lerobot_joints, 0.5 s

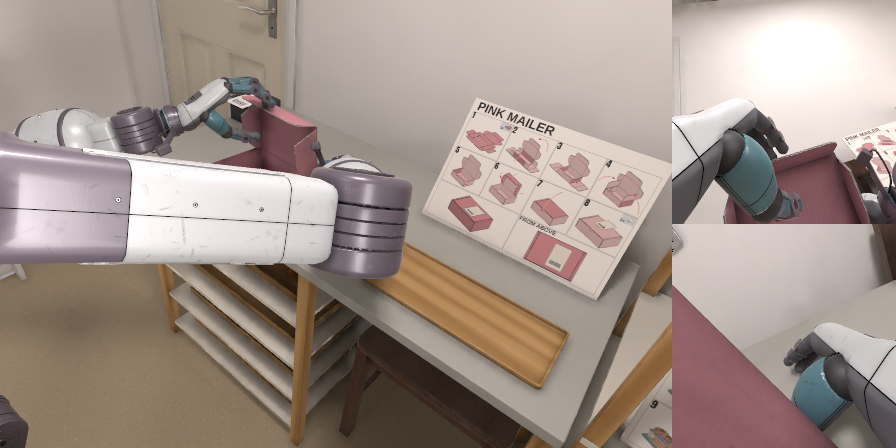R joints 104 32 -108 75 134 9 25, 928 -6 37, 17 86 -47, 98 -19 0, 113, tips 21 -9 153, 30 124 155, 5 124 155. L joints 52 36 -41 118 -35 -29 83, 764 36 212, 78 -44 -45, -48 3 -87, 57, tips 21 -18 153, 30 -98 154, 6 -94 154. Torso joints 418. Base. Camera 135 -665 641, 64 47 -60, 64 -76 9
{"right_j1.pos": 103.8, "right_j2.pos": 32.3, "right_j3.pos": -108.2, "right_j4.pos": 74.6, "right_j5.pos": 134.1, "right_j6.pos": 9.0, "right_j7.pos": 25.1, "right_grip.pos": 95, "right_thumb_x.pos": 20.8, "right_thumb_y.pos": -9.2, "right_thumb_z.pos": 153.1, "right_index_x.pos": 29.6, "right_index_y.pos": 123.9, "right_index_z.pos": 154.8, "right_middle_x.pos": 5.4, "right_middle_y.pos": 124.3, "right_middle_z.pos": 154.8, "left_j1.pos": 51.6, "left_j2.pos": 36.1, "left_j3.pos": -40.9, "left_j4.pos": 118.2, "left_j5.pos": -34.9, "left_j6.pos": -29.3, "left_j7.pos": 83.1, "left_grip.pos": 48, "left_thumb_x.pos": 20.9, "left_thumb_y.pos": -18.4, "left_thumb_z.pos": 153.1, "left_index_x.pos": 29.6, "left_index_y.pos": -97.7, "left_index_z.pos": 154.3, "left_middle_x.pos": 5.9, "left_middle_y.pos": -93.8, "left_middle_z.pos": 153.5, "t1.pos": 417.7, "forward.pos": 0.0, "left.pos": 0.0, "turn_left.pos": 0.0}

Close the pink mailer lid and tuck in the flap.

{"right_j1.pos": 103.8, "right_j2.pos": 32.3, "right_j3.pos": -108.2, "right_j4.pos": 74.6, "right_j5.pos": 134.1, "right_j6.pos": 9.1, "right_j7.pos": 25.1, "right_grip.pos": 94, "right_thumb_x.pos": 20.9, "right_thumb_y.pos": -8.6, "right_thumb_z.pos": 153.2, "right_index_x.pos": 29.6, "right_index_y.pos": 123.9, "right_index_z.pos": 154.8, "right_middle_x.pos": 5.4, "right_middle_y.pos": 124.4, "right_middle_z.pos": 154.8, "left_j1.pos": 72.8, "left_j2.pos": 41.0, "left_j3.pos": -51.8, "left_j4.pos": 122.6, "left_j5.pos": 3.8, "left_j6.pos": -56.4, "left_j7.pos": 69.4, "left_grip.pos": 49, "left_thumb_x.pos": 20.9, "left_thumb_y.pos": -18.4, "left_thumb_z.pos": 153.1, "left_index_x.pos": 29.6, "left_index_y.pos": -97.8, "left_index_z.pos": 154.3, "left_middle_x.pos": 5.8, "left_middle_y.pos": -97.4, "left_middle_z.pos": 154.0, "t1.pos": 417.5, "forward.pos": 0.0, "left.pos": -0.1, "turn_left.pos": 0.0}
